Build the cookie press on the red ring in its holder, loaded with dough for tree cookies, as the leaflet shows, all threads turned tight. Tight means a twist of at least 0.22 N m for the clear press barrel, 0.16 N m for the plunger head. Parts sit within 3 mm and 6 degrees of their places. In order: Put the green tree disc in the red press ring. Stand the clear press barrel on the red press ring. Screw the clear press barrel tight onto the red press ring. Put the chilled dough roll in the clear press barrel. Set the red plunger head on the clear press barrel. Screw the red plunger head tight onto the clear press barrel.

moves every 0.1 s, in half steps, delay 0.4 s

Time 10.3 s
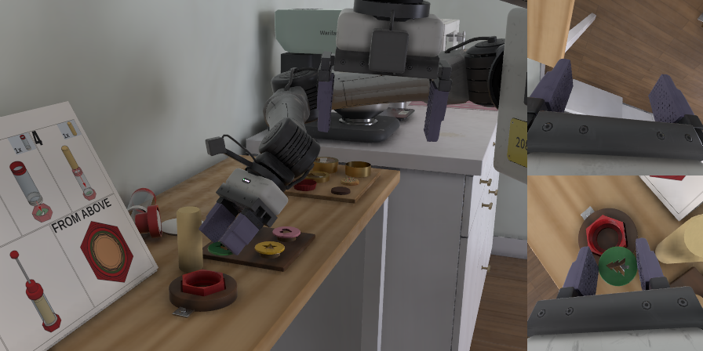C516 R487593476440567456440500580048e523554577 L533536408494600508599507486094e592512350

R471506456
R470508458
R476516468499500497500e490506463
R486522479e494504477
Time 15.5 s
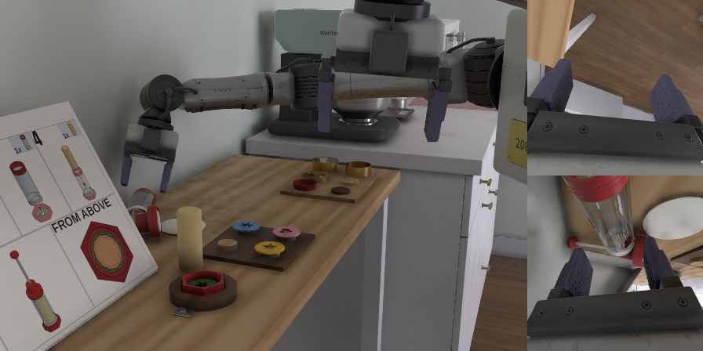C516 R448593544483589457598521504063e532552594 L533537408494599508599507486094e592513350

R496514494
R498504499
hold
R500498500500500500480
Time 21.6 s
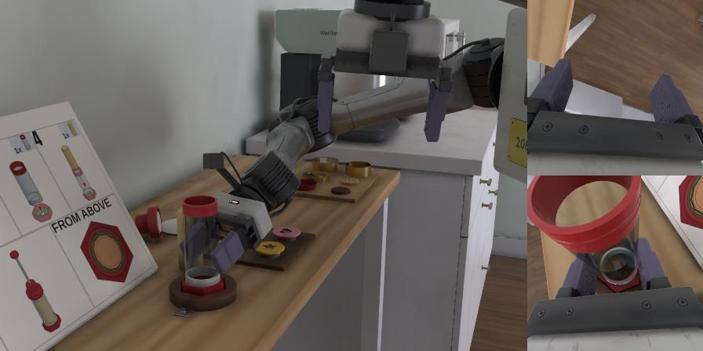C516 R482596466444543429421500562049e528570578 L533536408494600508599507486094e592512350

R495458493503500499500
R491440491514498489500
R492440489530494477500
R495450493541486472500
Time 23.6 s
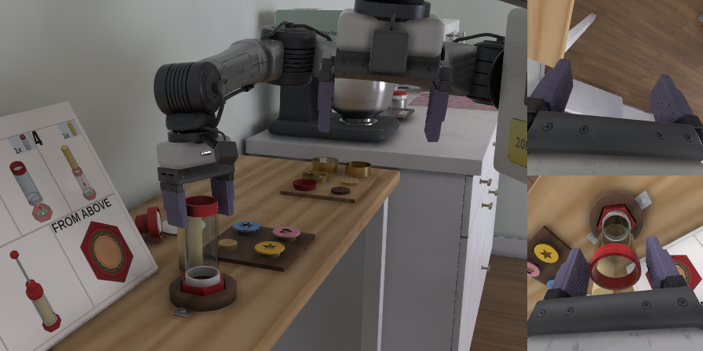C516 R483581467506600493430500429068e516530544 L533536408494600508599507486094e592512350

R500500500500430500500
R500500500500452500500
R500500500500476500500
hold
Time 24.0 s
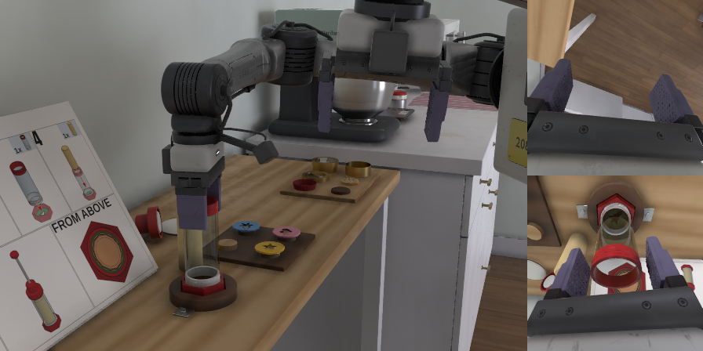C516 R482581467500600500491500400068e516530542 L533537408494600508599507486094e592512350

hold
hold
hold
R500500500500500500480
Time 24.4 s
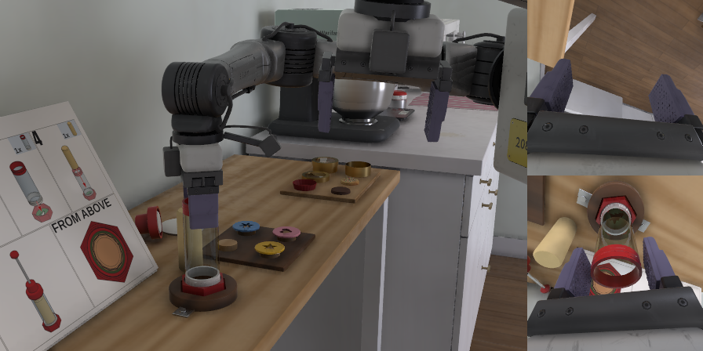C516 R482580467500600500521500402062e516531542 L533537408494600508599507486094e592513350

R501500498
hold
hold
hold
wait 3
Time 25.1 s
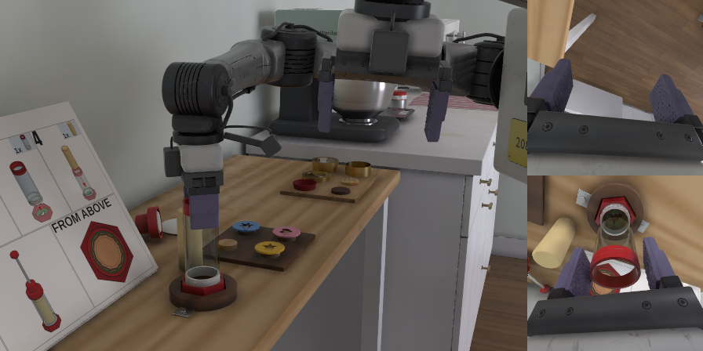C516 R483580467500600500521500402062e516531542 L533537408494600508599507486094e592513350

hold
hold
R500500500500500500492
hold
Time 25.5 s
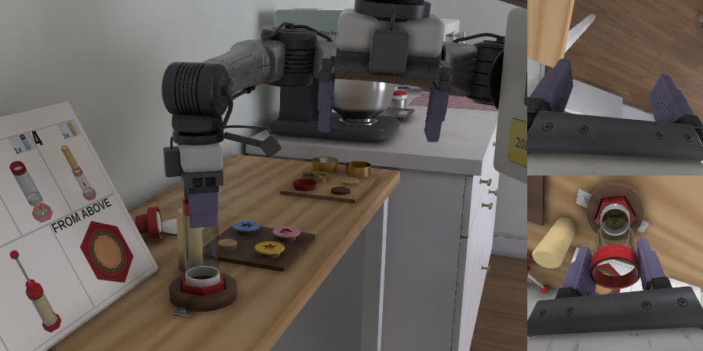C516 R483580467500600500521500402049e516531542 L533537408494600508599507486094e592513350

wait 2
R500500500500520500500e501490498
R500500500500560500500
R500502500500592500500
R500502500500602500500
R500502500500604500500
R500502500500604500500
R500502500500602500500
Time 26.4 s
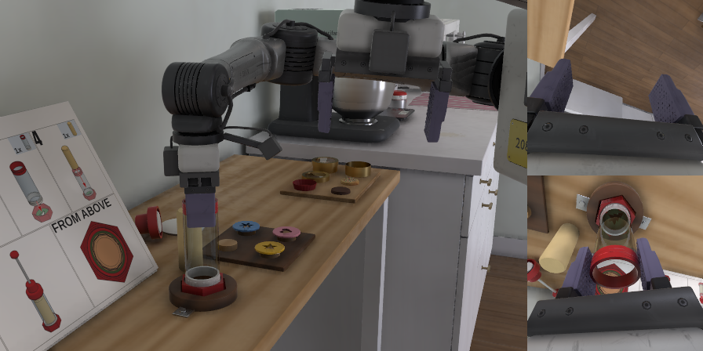C516 R483581467500600500501500400049e516529542 L533537408494600508599507486094e592513350

R500500500500602500500
R499500502500604500500
R499500502500604500500e501486498
R500500500500604500500
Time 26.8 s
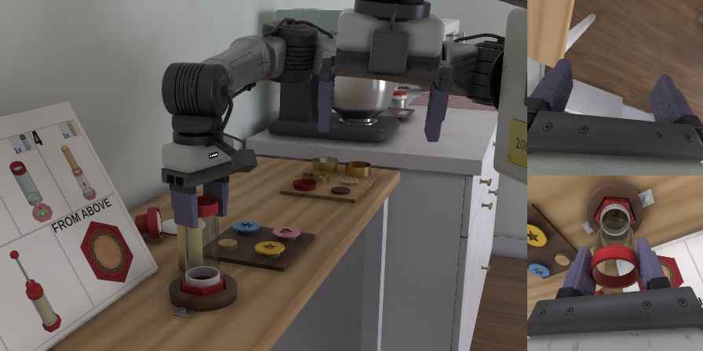C516 R483581467500600500431500428049e516529541 L533536408494600508599507486094e592513350

R500502500500602500500
R500500500500602500500
R502500501500604500500
R502500501500604500500
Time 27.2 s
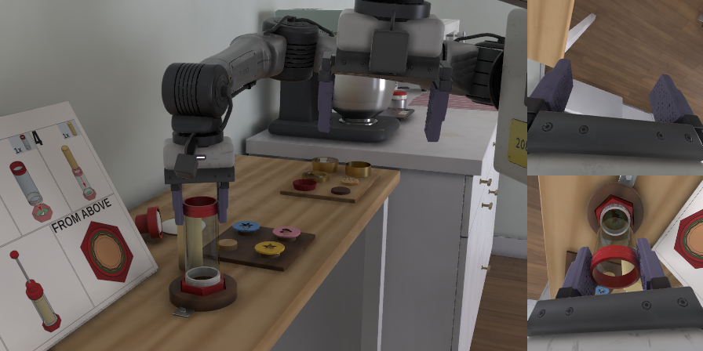C516 R482581467500600500400500497049e516527541 L533536408494600508599507486094e592512350

R500500500501602498500
R500500500501602498500e503486495
R502500501500604500500
R502500501500604500500
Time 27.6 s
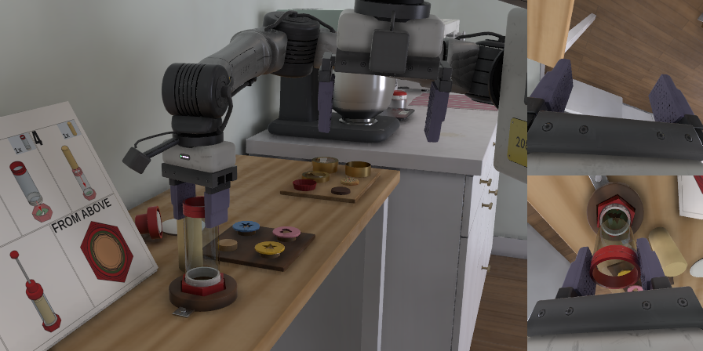C516 R482581467500600500420500560049e516525541 L533537408494600508599507486094e592512350

R500500500499604497500
R501500498499604497500
R503500499500604500500
R503500499500602500500e505480496
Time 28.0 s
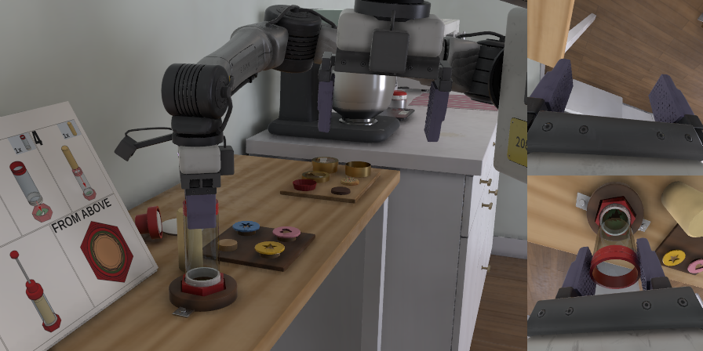C516 R482581467500600500485500599049e517523540 L533536408494600508599507486094e592512350

R501500498500602500500
R501500498500594500510
R500500500498576499500
R500500500498552499500
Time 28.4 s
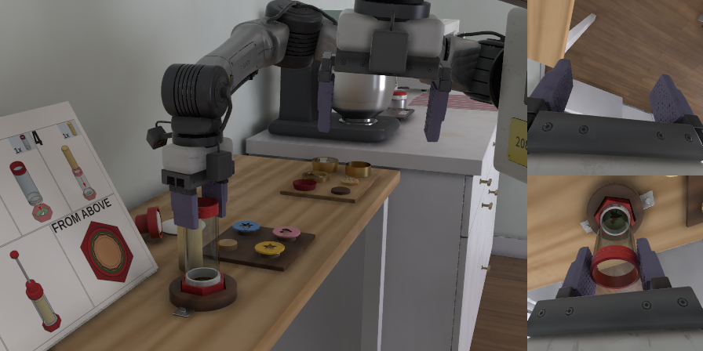C516 R482581467500600500567500575049e517521540 L533537408494599508599507486094e592512350

R500500500500524500500
R501500498500486500500
R500500500500438500500
R499500502500406500500
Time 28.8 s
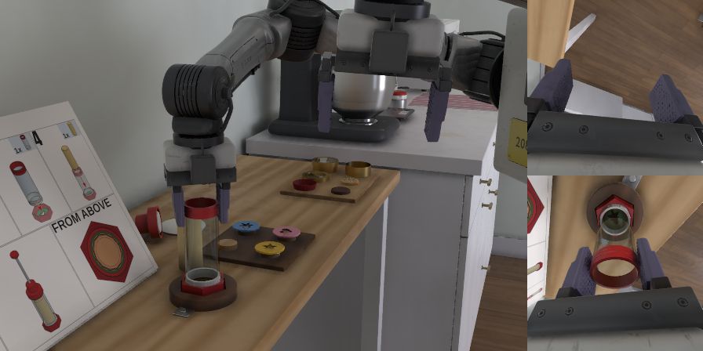C516 R483581467500600500599500516049e518517539 L533536408494600508599507486094e592512350

R500500500500394500500
R500502500500392500500
R500500500500392500500
R500500500500392500500
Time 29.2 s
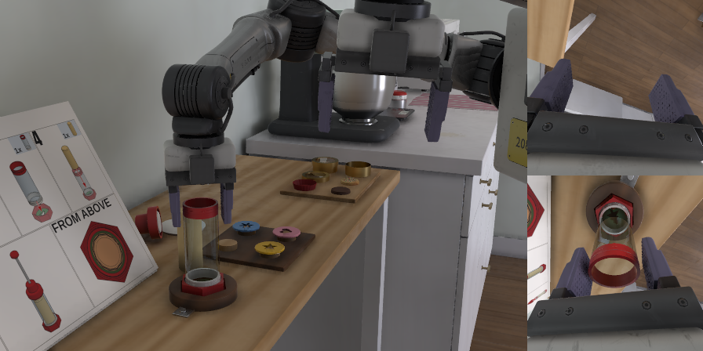C516 R483581467500600500597500526059e518518539 L533536408494600508599507486094e592512350

R500500500500394500500
R500500500500394500500
R500500500500394500500e500502500
R500500500500392500500
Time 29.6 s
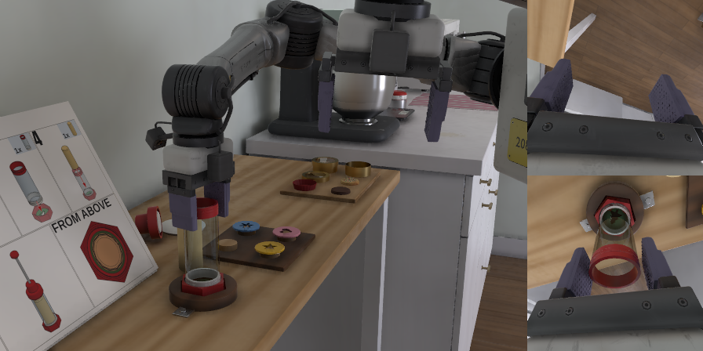C516 R483581467500600500549500587059e517521540 L533536408494600508599507486094e592512350

R500500500500392500500
R500500500500394500500
R500500500500394500500
R500500500500394500500
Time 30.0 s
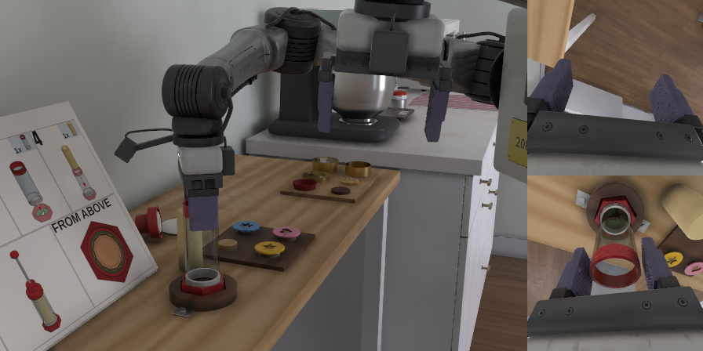C516 R483581467500600500471500596059e517524540 L533537408494600508599507486094e592513350

R500502500500394500500
R500500500500392500500
R500500500500392500500
R500500500500394500500
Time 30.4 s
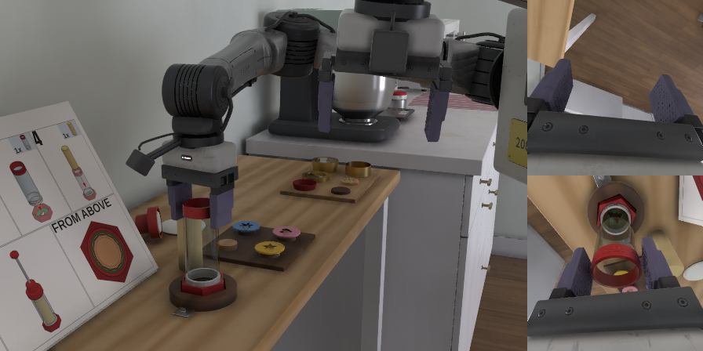C516 R483581467500600500416500554059e516526541 L533536408494600508599507486094e592513350

R500500500500394500500e500500500
R500500500500392500500
R500500500500392500500
R500500500500394500500
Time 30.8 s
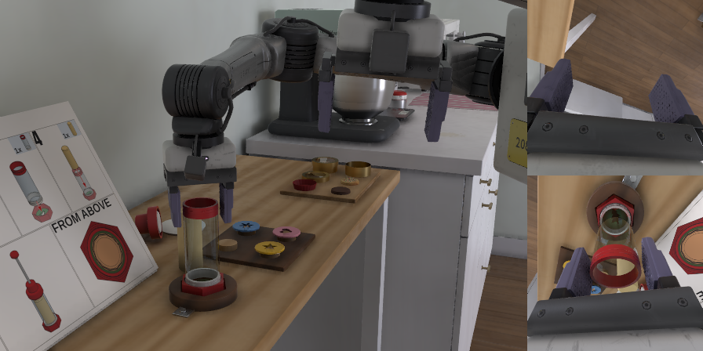C516 R483581467500600500403500477059e516528541 L533536408494600508599507486094e592513350

R500500500500394500500
R500500500500394500500
R500500500500394500500
R500500500500414500500
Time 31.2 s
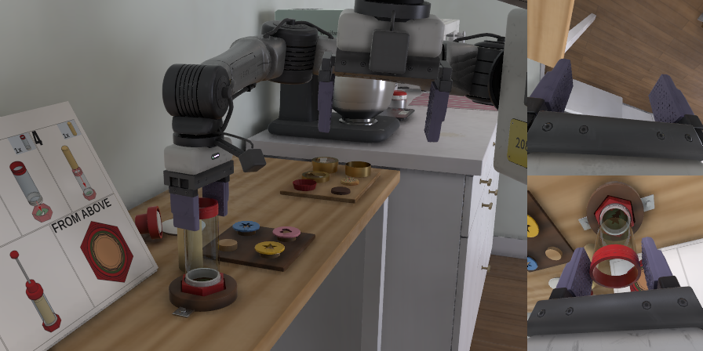C516 R483581467500600500458500409059e516529542 L533537408494600508599507486094e592513350

R500500500500456500500
hold
hold
R498500499500480500483
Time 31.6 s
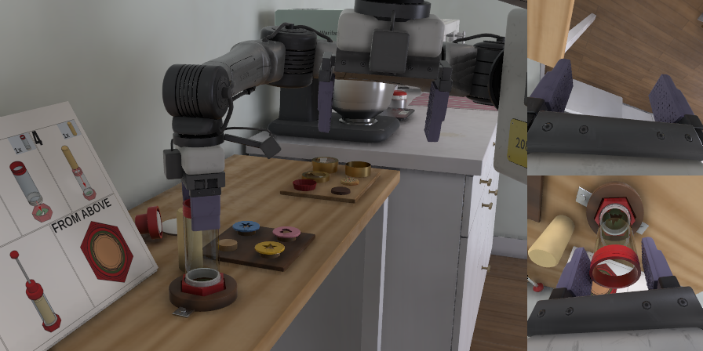C516 R483581467500600500536500407059e516531542 L533536408494600508599507486094e592513350

R500500500500464500500
R500500500500474500500
R500500500
hold
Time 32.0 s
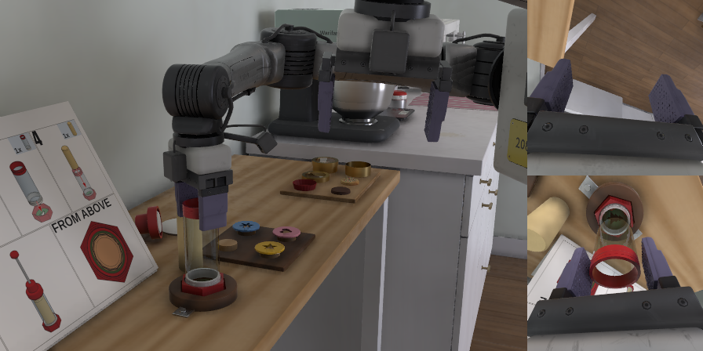C516 R483581467500600500554500416059e516531542 L533536408494600508599507486094e592513350

hold
hold
hold
R500500500500546500492
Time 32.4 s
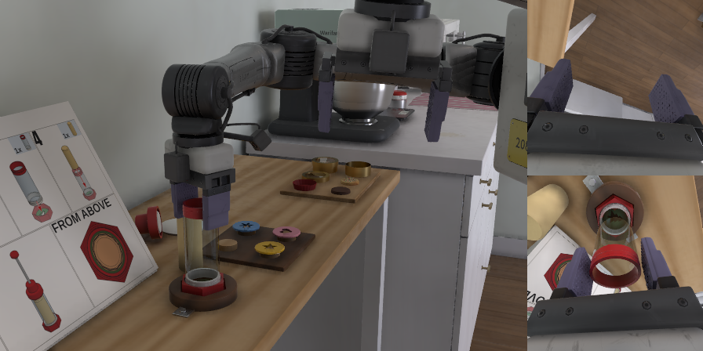C516 R482581467500600500568500426058e516532542 L533537408494600508599507486094e592513350

R500500500500592500500e501488498
R500500500500608500500
R500500500500608500500
R500500500500610500500
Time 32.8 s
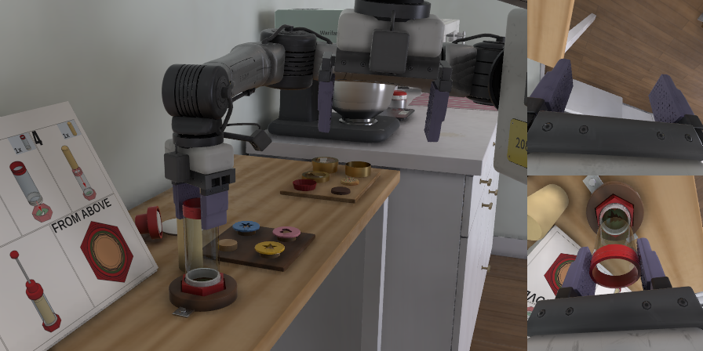C516 R482581467500600500564500424050e516532542 L533537408494600508599507486094e592513350

R500500500500610500500
R500500500500610500500
R500500500500610500500
R500502500500610500500e501488498
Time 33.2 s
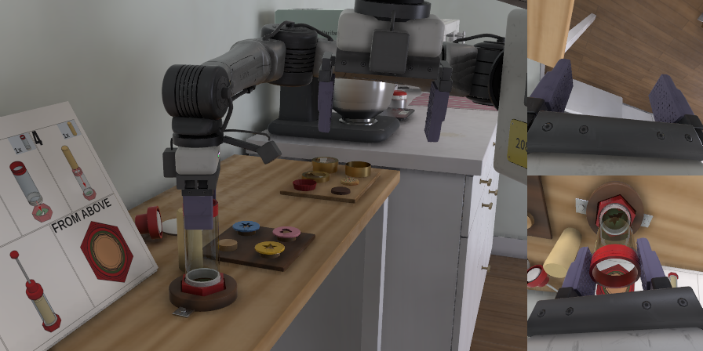C516 R482581467500600500500500400050e516530542 L533537408494600508599507486094e592513350

R500502500500610500500
R500502500500608500500
R500502500500610500500
R500502500500610500500
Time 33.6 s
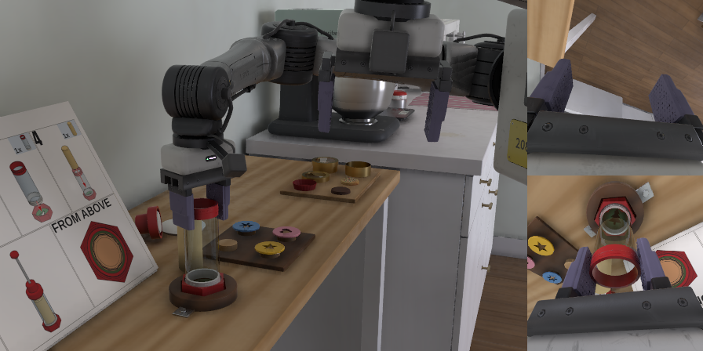C516 R482581467500600500427500432050e516529541 L533536408494600508599507486094e592513350

R500502500500610500500
R500502500500610500500
R500502500500610500500e503486499
R500502500500608500500
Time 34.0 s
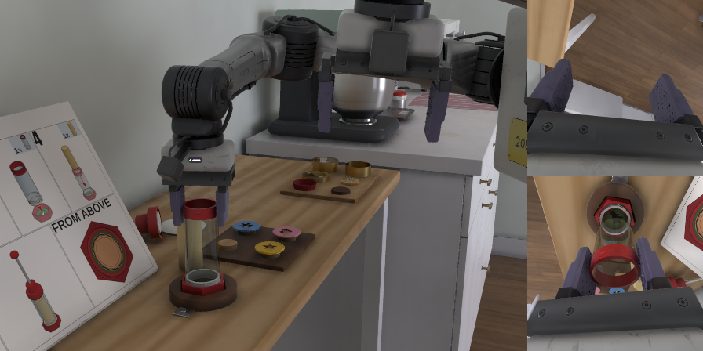C516 R482582467500600500402500518050e516527541 L533537408494600508599507486094e592512350

R500502500500608500500
R500502500500610500500
R500502500500612500500
R500502500500610500500
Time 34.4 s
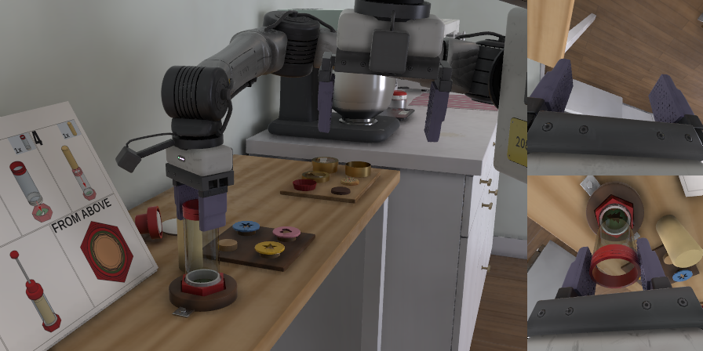C516 R482582467500600500447500585050e516525541 L533536408494600508599507486094e592512350

R500502500500610500500
R500502500500610500500e505482496
R500500500500606500500
R500500500500594500500
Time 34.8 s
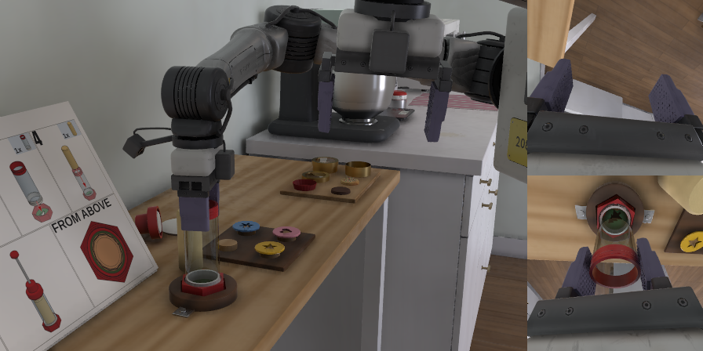C516 R482582467500600500526500597050e517523540 L533537408494600508599507486094e592512350

R500500500500582500500
R500500500500568500500
R499500502500554500500
R500500500500530500500
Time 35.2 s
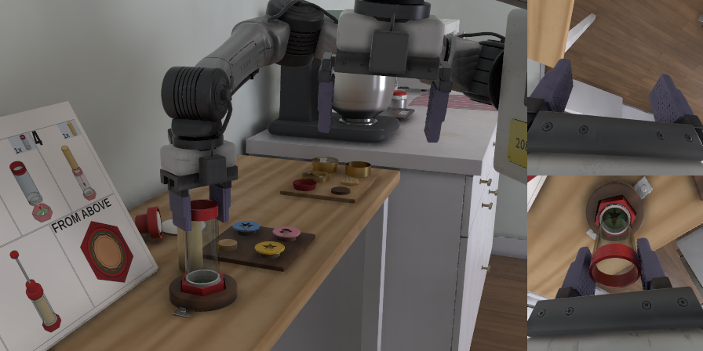C516 R482582467500600500587500550049e517520539 L533537408494600508599507486094e592513350

R500500500500512500500
hold
hold
R500500500500504500514
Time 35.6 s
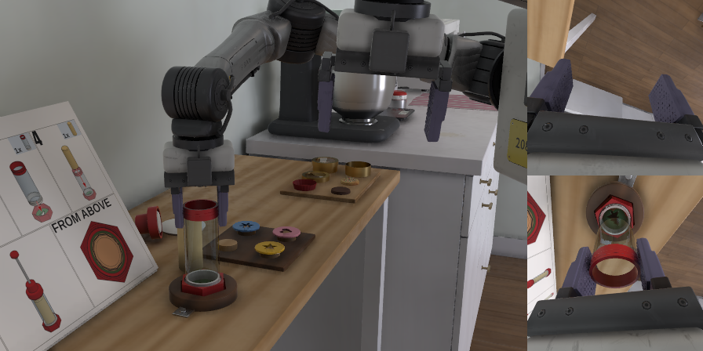C516 R482582467500600500600500508049e518518539 L533536408494600508599507486094e592513350

hold
hold
hold
hold
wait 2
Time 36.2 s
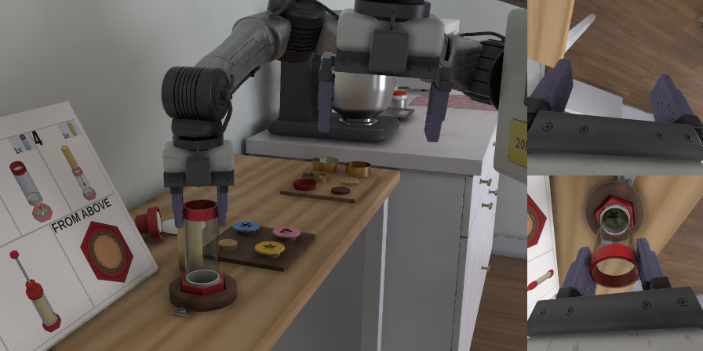C516 R482582467500600500600500507052e518518539 L533536408494600508599507486094e592513350

hold
R500474500500498500486
R500450500498492504500
R496446503493468514500
R494458508488442523500
R491464518489428530500
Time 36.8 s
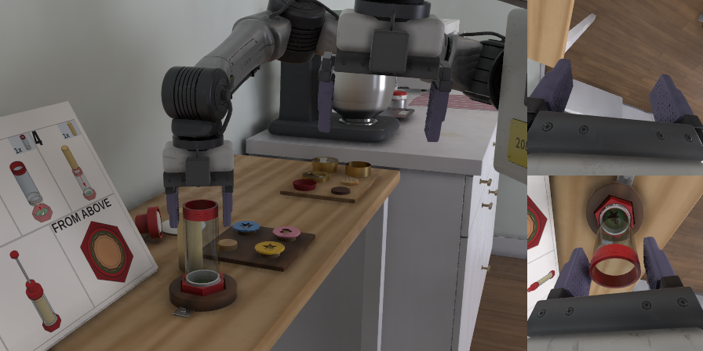C516 R482582467500600500600500506063e518518539 L533537408494600508599507486094e592513350

R490470524492424534500
R487476529496426538500
R486480536499428542500e514490573
R486486540502428544500
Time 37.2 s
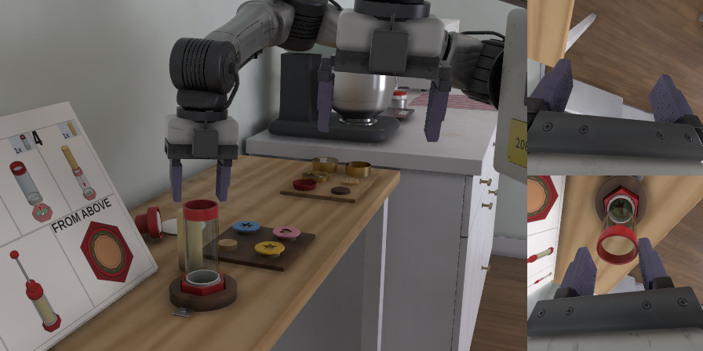C516 R482573467493600496597508523053e519513544 L533536408494600508599507486094e592513350

R485490542506430546500
R485498542511434548500
R486504540515436550500
R488510537517438554500e519512559
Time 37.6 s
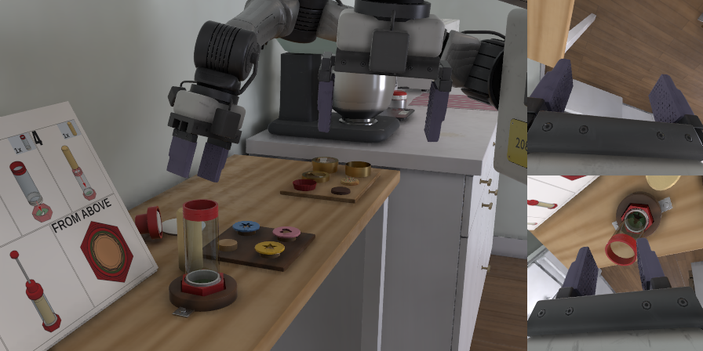C516 R479567473473594481565532569049e521511559 L533536408494599508599507486094e592513350

R490514533519442555500e518514552
R491520527521448556500e515518541
R493526519522454554500e509528534
R495522511519464546500
